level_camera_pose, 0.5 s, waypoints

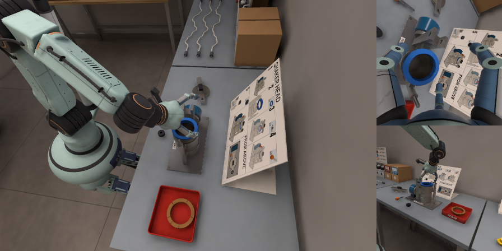R -56 530 419, 41 75 52, 91 -34 -24, 130, tips 0 -73 147, 63 37 147, -63 36 147. Camera 731, -8 81 58, 100 9 0
R486632355541575552591466476130t500500500i500500500m500500500

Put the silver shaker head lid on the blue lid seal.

R486629355541575552591466476130
